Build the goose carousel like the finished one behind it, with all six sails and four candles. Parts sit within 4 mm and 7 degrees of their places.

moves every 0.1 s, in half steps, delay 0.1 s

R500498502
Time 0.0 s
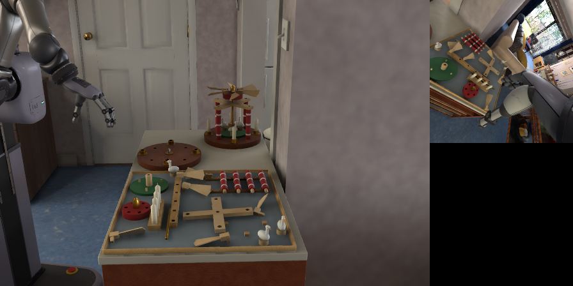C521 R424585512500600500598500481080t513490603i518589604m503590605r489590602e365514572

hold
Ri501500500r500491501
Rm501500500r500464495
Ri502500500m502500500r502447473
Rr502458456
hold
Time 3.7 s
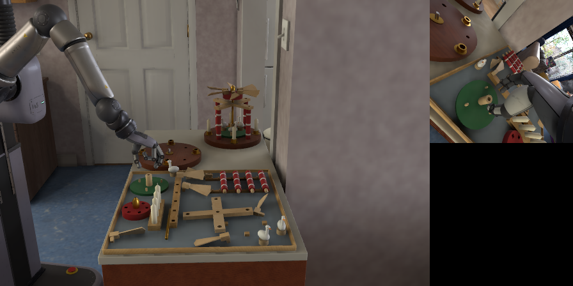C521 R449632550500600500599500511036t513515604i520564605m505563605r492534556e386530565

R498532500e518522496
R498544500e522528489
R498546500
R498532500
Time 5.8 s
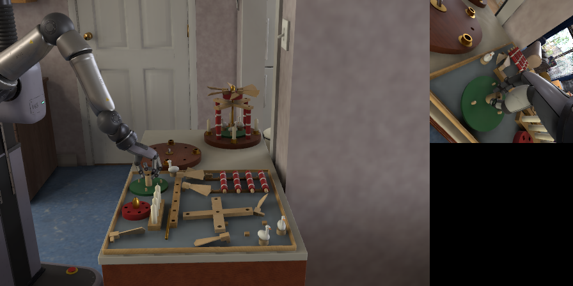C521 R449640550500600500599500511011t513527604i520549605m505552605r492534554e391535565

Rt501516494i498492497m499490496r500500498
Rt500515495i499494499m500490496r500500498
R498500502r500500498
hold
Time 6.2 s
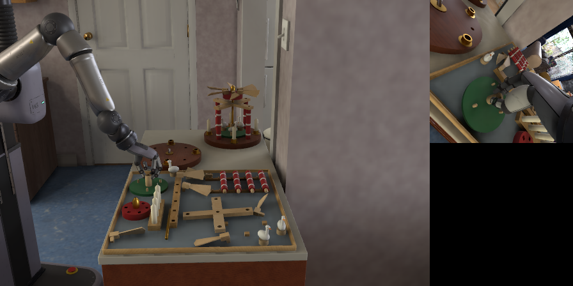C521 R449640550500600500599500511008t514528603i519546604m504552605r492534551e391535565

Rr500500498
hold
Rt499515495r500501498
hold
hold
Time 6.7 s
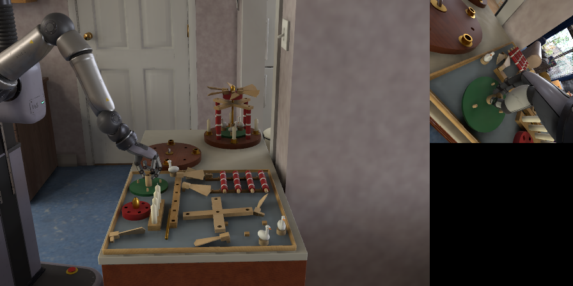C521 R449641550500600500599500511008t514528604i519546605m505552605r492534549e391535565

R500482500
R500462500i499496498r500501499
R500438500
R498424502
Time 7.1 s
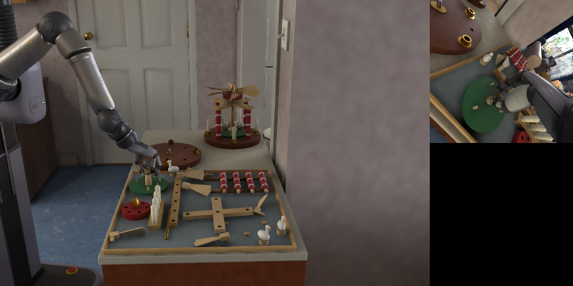C521 R450638550500600500599500511008t513528604i519546605m505552605r492535548e389534564

R498426502
R498436502
R498460502m500489495r500501499
hold
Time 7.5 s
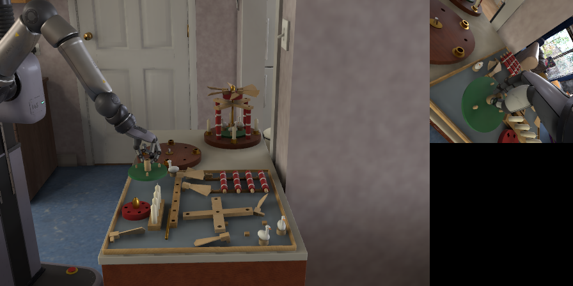C521 R449627550500600500599500511008t513528604i519546604m505552605r492536547e382525558

hold
hold
hold
hold
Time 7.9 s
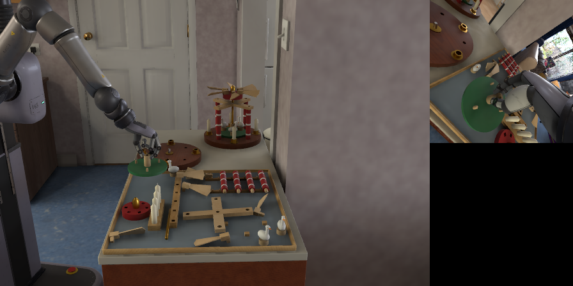C521 R449624550500600500599500511008t513528604i519546604m505552605r492536546e380524556

hold
hold
R498500502i500497499
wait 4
B507496505
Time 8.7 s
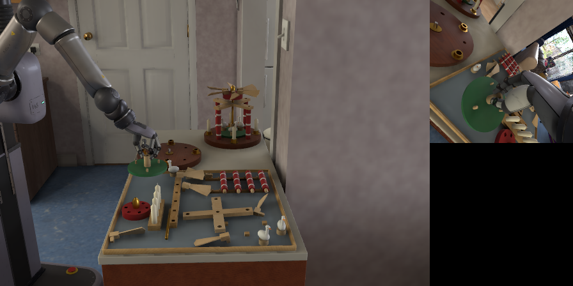C521 R449625550500600500599500511008t513528604i520546604m505552605r492536546e380524557

B519489514
Rm499488494 B533482524
B543476532
B551472537
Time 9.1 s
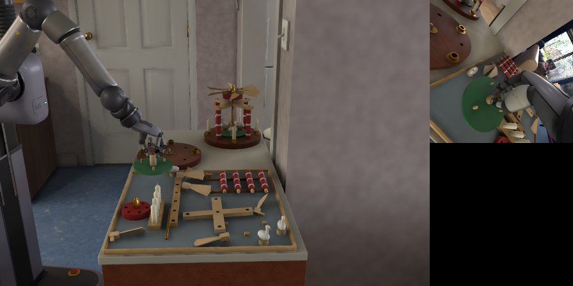C521 R456624550500600500599500515008t513528604i520546604m505552605r492536546e388524554

B555470540
B554471539
B549474536
B540478530
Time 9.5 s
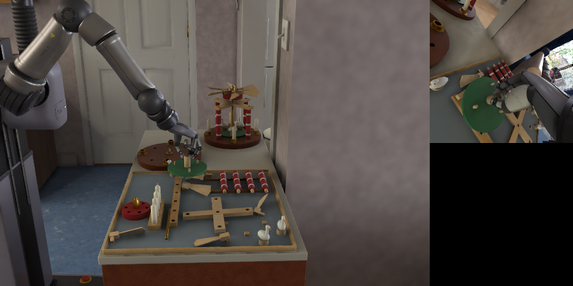C521 R482625549500600500597500526007t513529604i520546604m504552605r492536546e412524546

B529484522
B515491512
hold
hold
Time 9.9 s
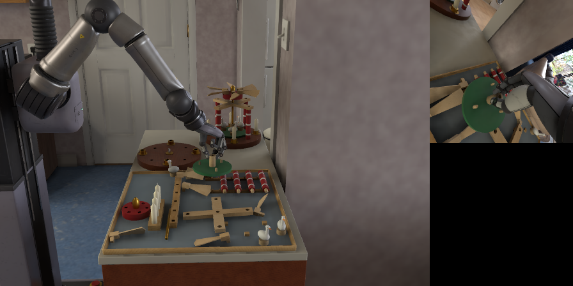C521 R498625550500600500595500532007t513529604i520546604m504552605r492536546e428524543

hold
hold
hold
hold
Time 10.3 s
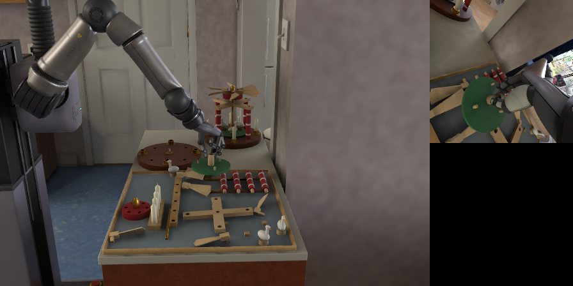C521 R496624551500600500595500532007t513529604i520546604m504552605r492536546e427524543

hold
R497498505500498500500
R489498515500488500500
R479498529500474500500
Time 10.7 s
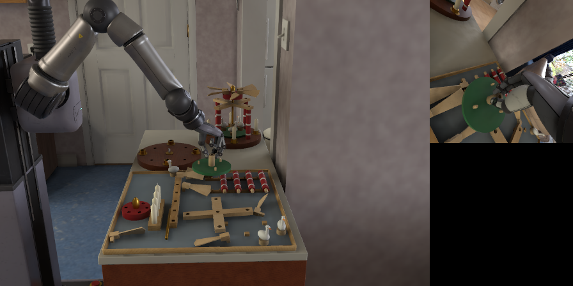C521 R497625551500600500595500532007t513529604i520546604m504552605r492536546e428524542

R467498550500456500500
R458498564500442500500
R450498575500432500500t499514495i499498500m501487494
R447498580500428500500
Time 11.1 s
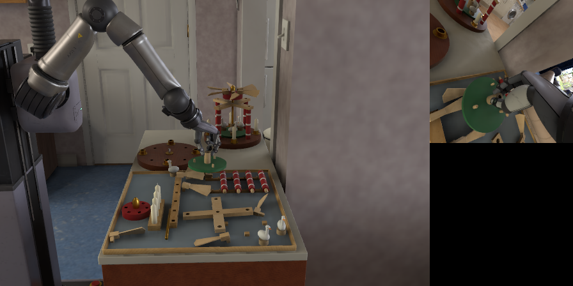C521 R492625557500600500586500552007t513529604i520546604m504552605r492536546e427523543

R445498581500428500500
R447498580500428500500
R447498580500428500500
R447498580500426500500
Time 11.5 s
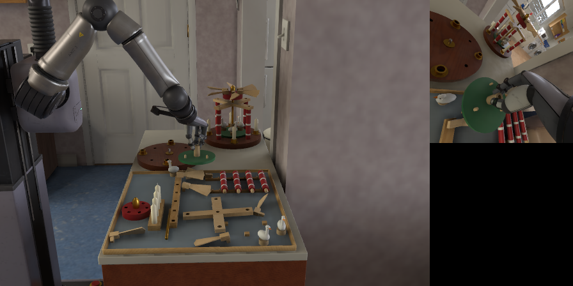C521 R483624571500600500557500582008t512528604i519546605m506552605r492536546e426523546

R447500580500428500500e504508530
R447498582500428502500e504512532
R447500582500428502500e505514536
R445500583500428502500e508516531
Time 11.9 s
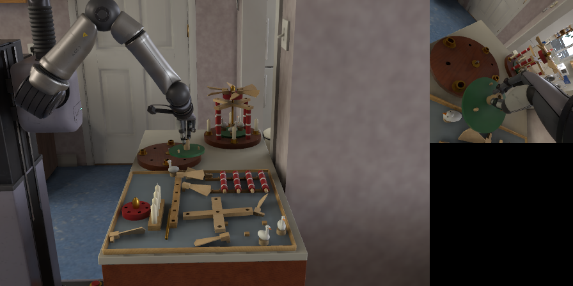C521 R474624584501600499517500599008t512528604i519545605m506552605r492536546e426524552

R445500581502428500500e511516526
R447498580502428500500e510518531
R449500578502428500500e509522535
R452506573500434500500t501515494i500499499m498487493e514528530
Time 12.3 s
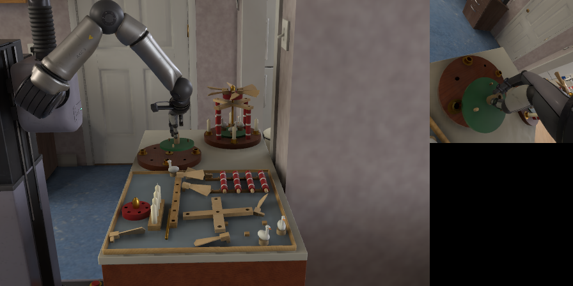C521 R465624598500600500474500597008t512528604i519545605m506552605r492536546e428527557

R463522557500450500500e521532522
R477536535500468500500
R489532517
hold
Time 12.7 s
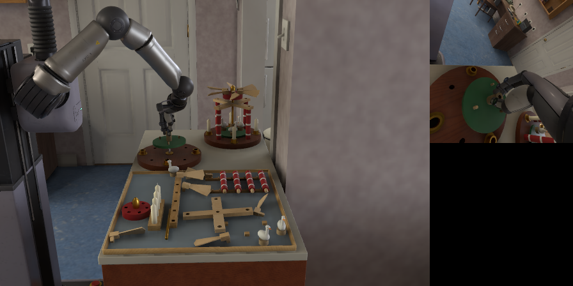C521 R458628608500600500444500583008t513529604i520546605m504552605r492536546e430532562

hold
hold
R498500498
R501504496501502504500
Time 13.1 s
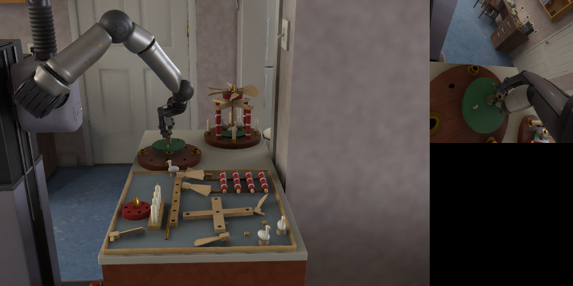C521 R458630609500600500442500582007t513529603i520546605m504552605r492536546e431534563

R503506493503504505500
R505508493504504507500
R503508495
R502508498
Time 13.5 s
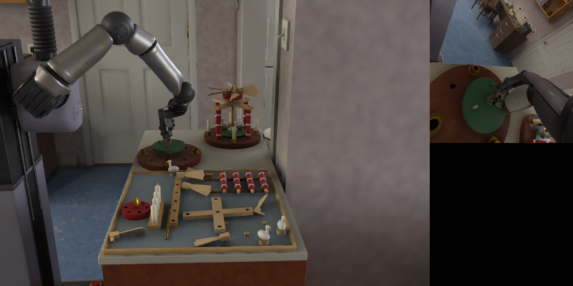C521 R458631608497600501444497582007t513529603i520546605m504552605r492536546e433535562

R498508500
R498508502t499514495
R498508500
R500510500
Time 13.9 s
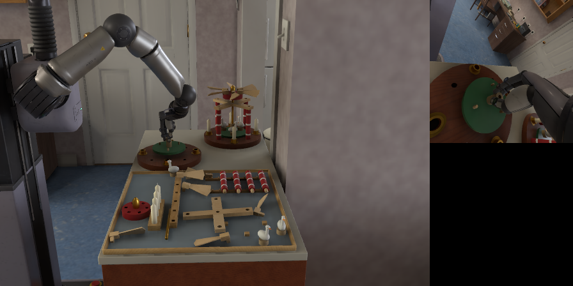C521 R459633608496600502444496583007t513529603i520546605m504552605r492536546e434536562

R500510500
R498512500
R498510500
R498510500
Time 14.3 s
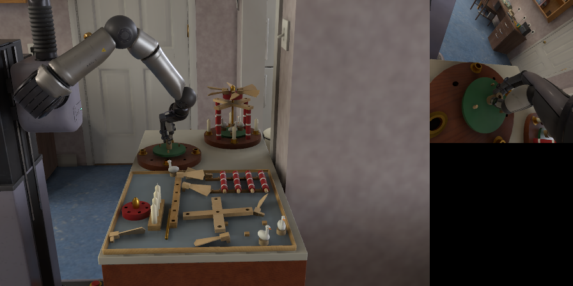C521 R459635608496600502444496583008t513529604i520546605m504552605r492536546e435537562

R498510502
R498508502
R498506500
hold
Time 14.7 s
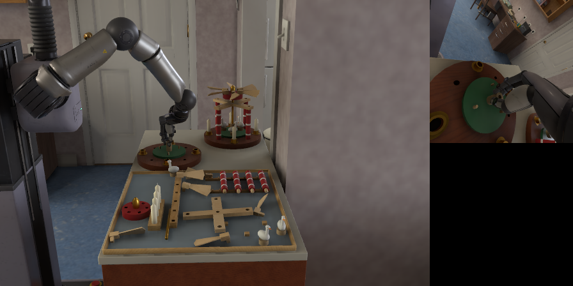C521 R459636608496600502444496583008t513529604i520546604m504552605r492536546e435538562

hold
R500498500
Rt498514495
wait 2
R498500502
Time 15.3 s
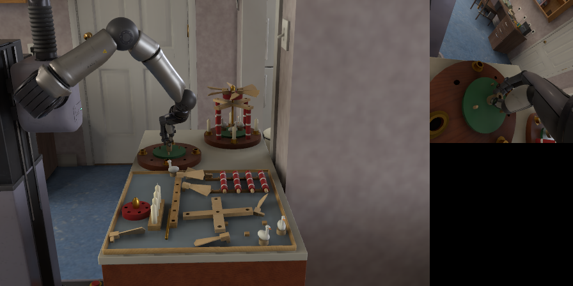C521 R459636608496600502444497583008t513529604i520546604m504552604r492536546e435538562

Rt499506498i500499500m500494497
Rt501500500i500501500m500500501
R498500500t500499500i500502500m500502500
Rt500498500i500503500m500503500
Rt500497500i500504500m500504500
Rt500491500i500512500m500509500r500499503
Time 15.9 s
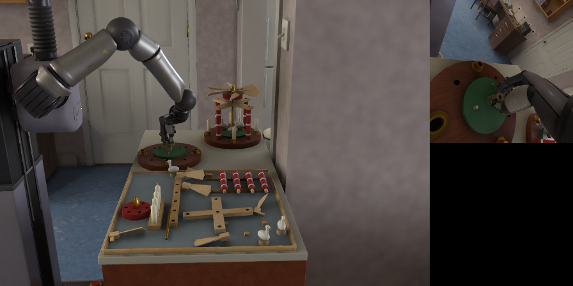C521 R459636608496600502444497583013t513526604i520548605m504555605r492536546e435539562

Ri500512500m501506500r500498505
Rr500498506
Ri500504500r500499505
Ri500502501r500499504
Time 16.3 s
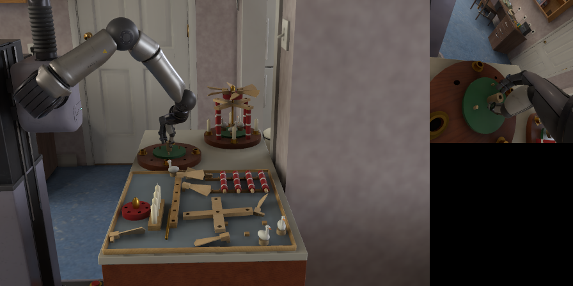C521 R459637608496600502444496583030t513518604i520560605m505561605r492534552e435539562

R498488500
R498470500r500500502
R503452505505504495500t500502500i500499500m500499500r500500501
R511442512514510487500t500508499i500496499m500496499r500500499
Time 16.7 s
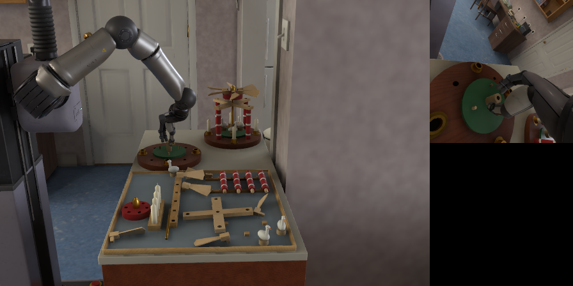C521 R459634608497600502444496583031t513517604i520562605m505561605r492534555e435537562

R520446520523518475500t500503500i500497500m500499500r500500499
R528456529533522463500t500508499i499495499m500496499r500500498
R535464534538528456500t500497501i500501500m500501501r500500501e513486402
R539466533539532451500
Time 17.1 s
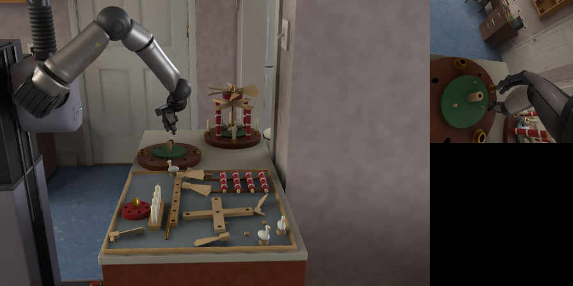C521 R463625613513598516452492587021t513524603i519557605m505558604r492534554e432531556

R544466524531540453500
R544466516519544455500
R542466497500550461500e545602362
R541464481480552473500e521560424
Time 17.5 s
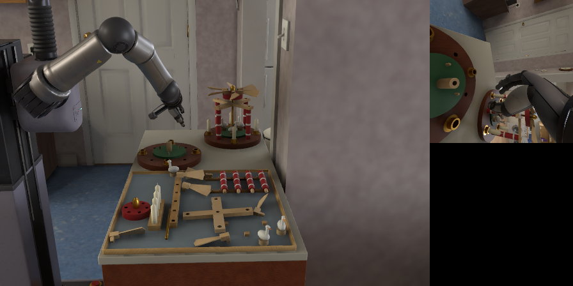C521 R471619618543586526470487594027t513519604i520560605m505560605r492534555e438536534

R529466474469546488500
R510472478466530505500e468434543
R494480483469514517500e466434546
R486482482471502526500
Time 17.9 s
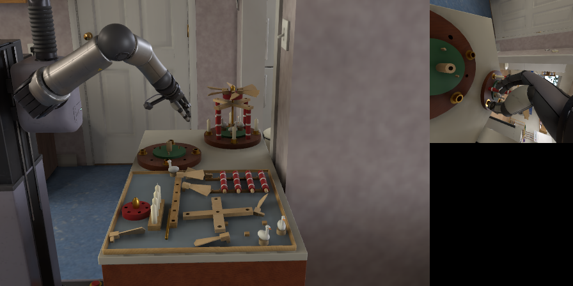C521 R475614612551586500492504600028t513519604i520560605m505560605r492534555e439539527

R474480483475488540500
R460476484480474551500
R451470488491460555500
R449466492501452553500
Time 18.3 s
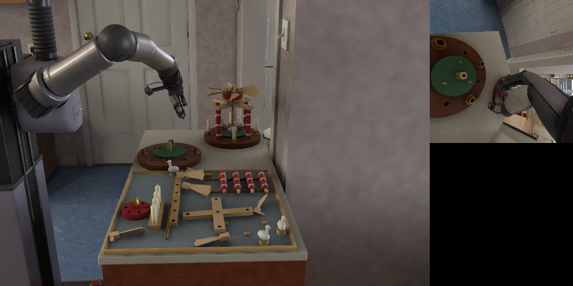C521 R470611609531594490483516597028t513519604i520560605m505560605r492534555e439540526

R450462496508450547500
R454464497511452543500
R463470497511460534500
R473480499510470527500
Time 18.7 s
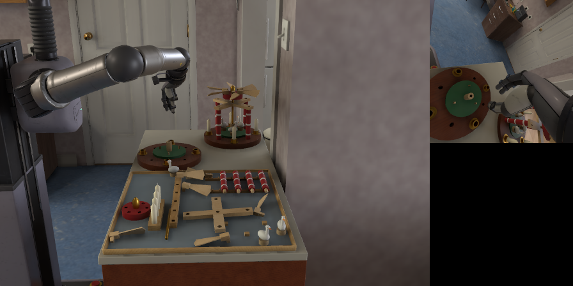C521 R461605608505600499453504588028t513519604i520560605m505560605r492534555e444552522

R484488501
hold
hold
hold
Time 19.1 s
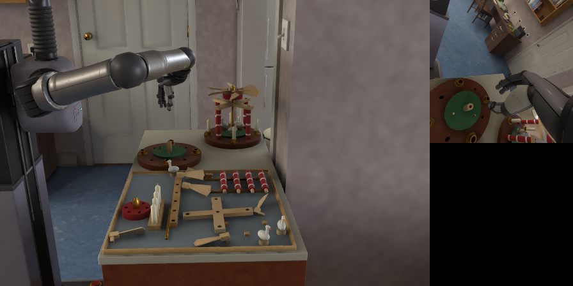C521 R458603608496600502444496583028t513519604i520560605m505560605r492534555e446556522

hold
R500502500
R498512500e502518500
R498528500e502534500
R498548500e502550500
R500560502e502556502
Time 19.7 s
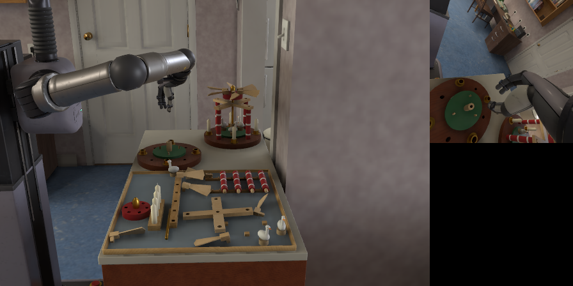C521 R458605608497600502444496583028t513519604i520560605m505560605r492534555e446558522

R498560502e502556502
R498554502e500552502
R498552500e500552500
R498546500e500550500
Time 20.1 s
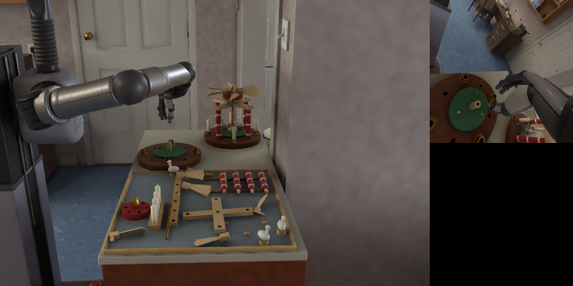C521 R459615608496600502444496583028t513519604i520560605m505560605r492534555e446568522

R498534500e498544500
Re498524500
hold
hold
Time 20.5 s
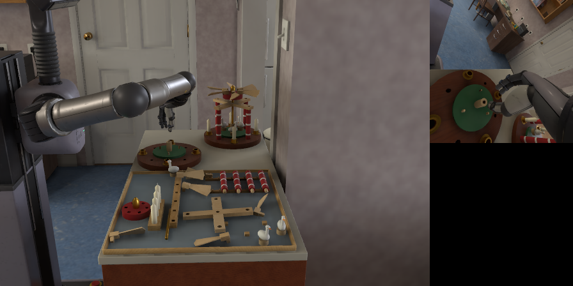C521 R459622608496600502444496583028t513519604i520560605m505560605r492534555e446575522

hold
hold
hold
R512494498509504494500
R525488493520508488500
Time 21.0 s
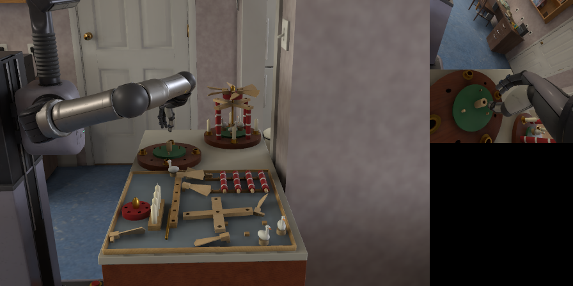C521 R459622608497600502444496583028t513519604i520560605m505560605r492534555e446575522

R544478485536516478500
R555474479545520470500
R564470473552524465500
R569470470554526463500
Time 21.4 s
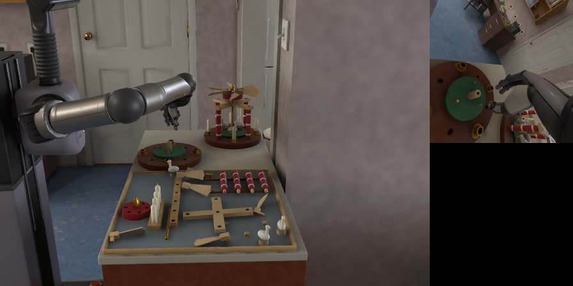C521 R465619607507598519450487586028t513519604i520560605m505560605r492534555e443577514

R574468462554532463500
R578468453549538461500
R582468440543544463500
R584470430539548463500
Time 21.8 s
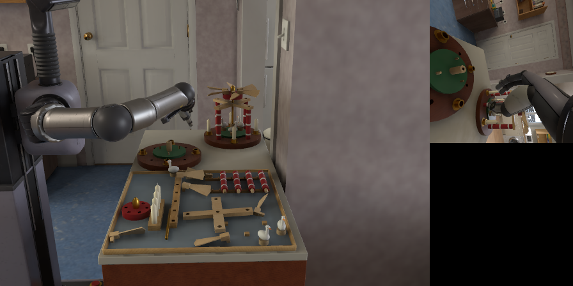C521 R479613601533583544461470587028t513519604i520560605m505560605r492534555e437584500

R586470419534552467500
R586472411529556470500
R583478406523558475500
R578484400518558480500
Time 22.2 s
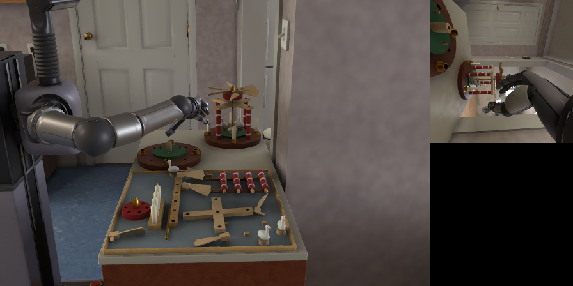C521 R495608588562564546480457588028t513519604i520560605m505560605r492534555e429588489

R573490395514556487500
R567494388509556492500
R564500383506556499500
R559504378503554504500
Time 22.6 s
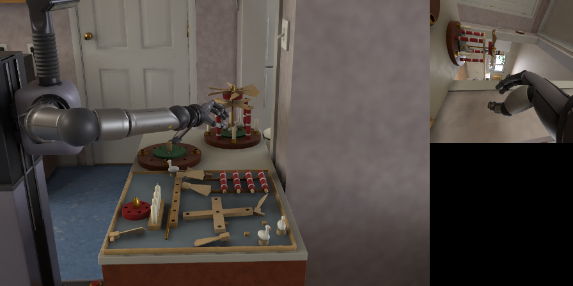C521 R508606570580554527505449586028t513519604i520560605m505560605r492534555e422578486

R554512375500552510500
R548516374499548515500
R541522373498546519500
R536526374499542523500
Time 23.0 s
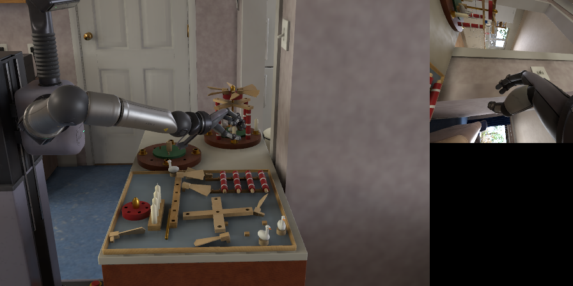C521 R518607548582557503533449579028t513519604i520560605m505560605r492534555e418567487

R529530374499538527500
R523534375500534531500
R517536374502528532500
R511540373505522536500
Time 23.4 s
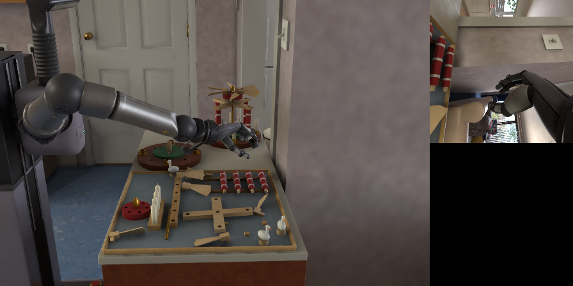C521 R524613526571568485557456569028t513519604i520560605m505560605r492534555e417562490

R506542370507516535500
R500544369510510537500
R496544370515504532500
R492542369518498529500
